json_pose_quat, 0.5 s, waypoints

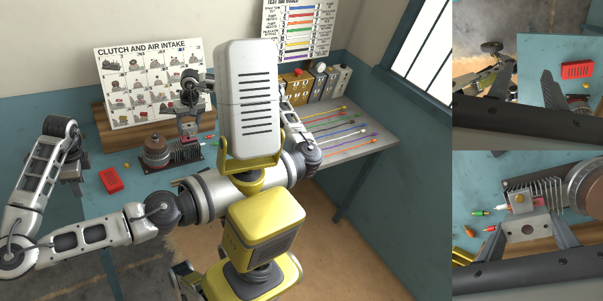R 481 -49 908, -1 0 -100, 6 100 0, 61. L 285 375 977, 0 0 -100, 97 -26 0, 42. Base. Camera -381 362 1696, 60 -42 -68, -49 -87 10
{"right": {"position": [0.481, -0.049, 0.908], "rotation": [0.003, -0.029, -1.000, 0.001], "gripper": 0.061}, "left": {"position": [0.285, 0.375, 0.977], "rotation": [0.000, -0.792, -0.610, -0.001], "gripper": 0.042}, "base": [0.000, 0.000, 0.000]}

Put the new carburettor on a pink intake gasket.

{"right": {"position": [0.480, -0.047, 0.904], "rotation": [0.002, -0.031, -1.000, 0.001], "gripper": 0.051}}
